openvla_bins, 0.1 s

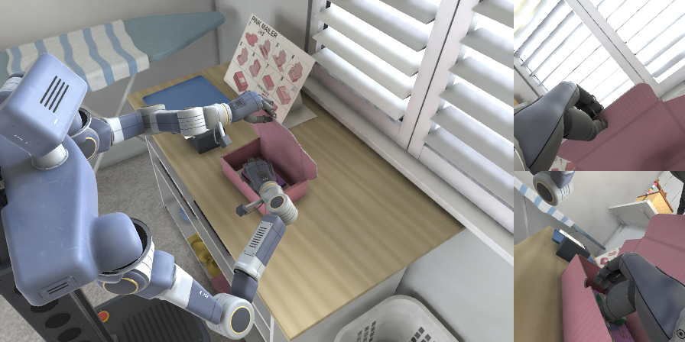R -23 18 1298, -22 10 97, -27 -96 3, 25, tips 14 27 124, 21 67 125, 4 67 125, -12 68 122, -27 69 109. L 38 -154 1175, 62 22 76, -63 71 31, 0, tips 16 -42 124, 21 -54 125, 3 -52 125, -13 -51 122, -28 -52 110. Base. Camera 1773, -1 -69 -72

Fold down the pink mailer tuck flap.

128 128 128 128 128 128 68 128 128 128 128 128 128 128 128 128 128 128 128 128 128 128 125 132 130 134 137 120 0 127 129 130 128 128 128 128 128 128 128 128 128 128 128 128 128 128 128
